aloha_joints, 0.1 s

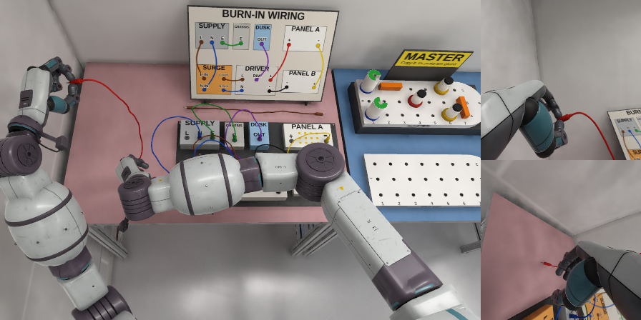R joints 87 -4 -93 82 30 -87 49, 680 282 144, 26 -42 -87, 85 52 0, 33, tips 21 32 153, 34 84 155, 9 85 154. L joints 50 29 9 94 57 -61 3, 842 390 434, 57 -49 -66, -78 -7 -63, 0, tips 24 -45 132, 27 -70 135, 9 -56 78. Torso joints 552. Base. Camera 216 198 1201, 38 -18 -91, -28 -96 7
[0.874, 0.507, 0.149, 1.640, 0.994, -1.060, 0.051, 0.00, 0.024, -0.045, 0.132, 0.027, -0.070, 0.135, 0.009, -0.056, 0.078, 1.517, -0.075, -1.618, 1.434, 0.532, -1.515, 0.847, 0.27, 0.021, 0.032, 0.153, 0.034, 0.084, 0.155, 0.009, 0.085, 0.154, 0.552, 0.000, 0.000, 0.000]

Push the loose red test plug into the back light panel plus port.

[0.896, 0.489, 0.119, 1.630, 0.997, -1.061, 0.048, 0.00, 0.026, -0.055, 0.128, 0.029, -0.059, 0.129, 0.009, -0.056, 0.079, 1.515, -0.073, -1.619, 1.437, 0.530, -1.511, 0.848, 0.27, 0.021, 0.031, 0.153, 0.034, 0.085, 0.155, 0.009, 0.085, 0.154, 0.552, 0.000, 0.000, 0.000]
